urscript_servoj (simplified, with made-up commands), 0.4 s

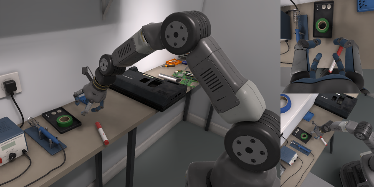R joints 45 40 88 16 20 126, 429 -380 117, 44 -31 -84, -89 -1 -46, 48, tips 0 -30 123, 30 0 123, 0 31 123, -31 0 123. Torso joints 143. Camera 326 336 545, -13 -88 -46, -99 11 6
servoj([0.7877, 0.7027, 1.5408, 0.2729, 0.3478, 2.1931])
rq_move(158)
set_thumb([0.000, -0.030, 0.123])
set_index([0.030, 0.000, 0.123])
set_middle([0.000, 0.031, 0.123])
set_ring([-0.031, 0.000, 0.123])
set_torso([0.143])

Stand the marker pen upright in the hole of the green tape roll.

servoj([0.7828, 0.6429, 1.6653, 0.0363, 0.4212, 2.6592])
rq_move(159)
